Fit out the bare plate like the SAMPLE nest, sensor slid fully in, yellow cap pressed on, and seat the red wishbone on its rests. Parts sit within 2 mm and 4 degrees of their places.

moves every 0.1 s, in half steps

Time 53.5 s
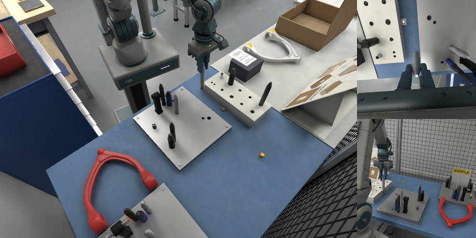C555 R509634402501600500424500435018e445528441

R397524491
R397524491
R401524492
R425532493
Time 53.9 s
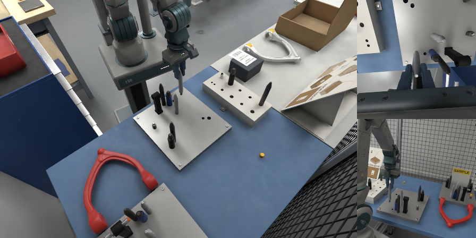C555 R487639400501600500424501435018e437526449

R453536496
R478524498
hold
hold
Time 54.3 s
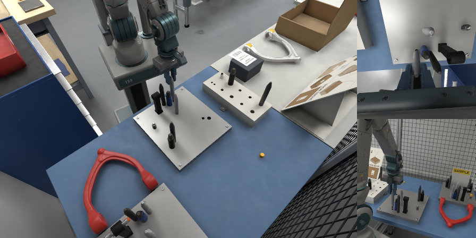C555 R480645399500600500424500435018e437526448

hold
R501500498
R499502498
R499506496
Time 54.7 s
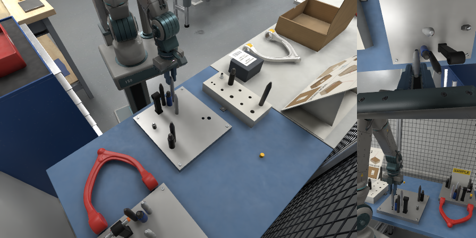C555 R480645399500600500424500435018e437526447

R501508498
R500508500
R500508500
R500510500
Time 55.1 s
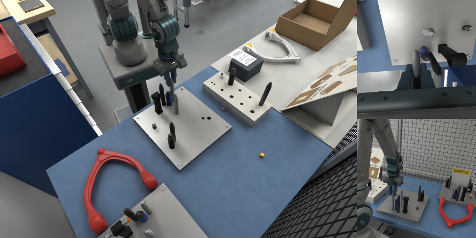C555 R480647399500600500424500435018e438527445

R500510500
R500508500
R500508500
R500510500
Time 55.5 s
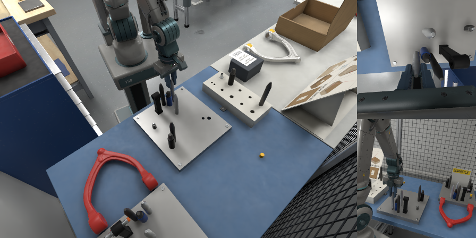C555 R480649399500600500424500435018e439527443

R500510500
R500508500
R500508500
R500508500
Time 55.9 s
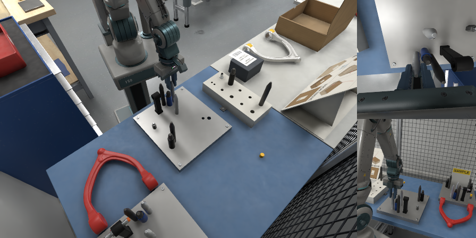C555 R480651399500600500424500435018e439528442

hold
hold
R498502499
R498504499500500500513
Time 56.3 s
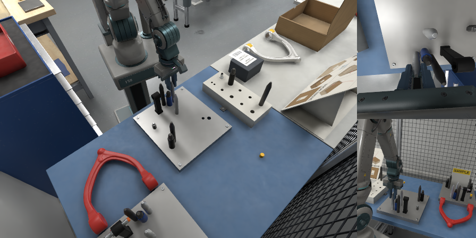C555 R480652399500600500424500435018e440528441

hold
hold
hold
R499494502
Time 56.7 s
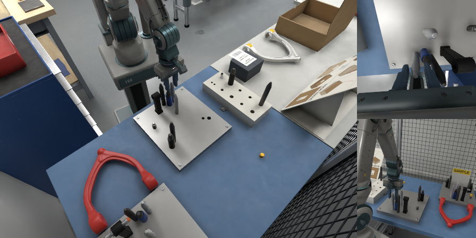C555 R480653399500600500424500435031e440528441

R500468500
R506440502
R525424507
R548424513500500500503
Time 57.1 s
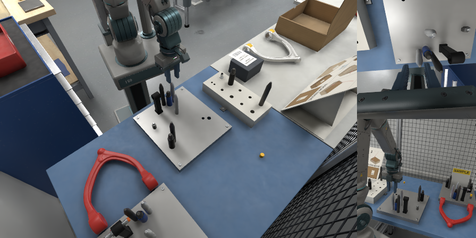C555 R484640400500600500424500435031e437526449

R576448518
R593476525
R603494525
R605500526500500500504
